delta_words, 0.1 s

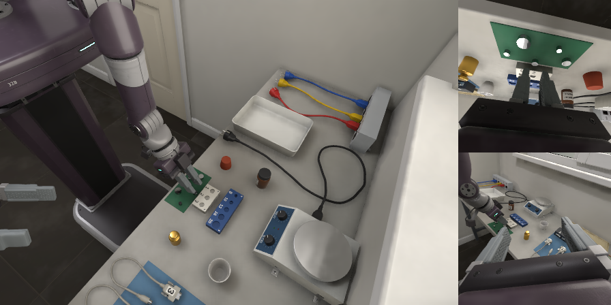R -309 407 164, 97 19 13, 19 -37 -91, 94. L -69 606 339, 48 83 -29, 53 -1 85, 21. Camera 652, 4 80 60, 100 -5 0

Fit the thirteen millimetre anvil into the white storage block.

R right 0 tipaway 0 L down 1 near 1
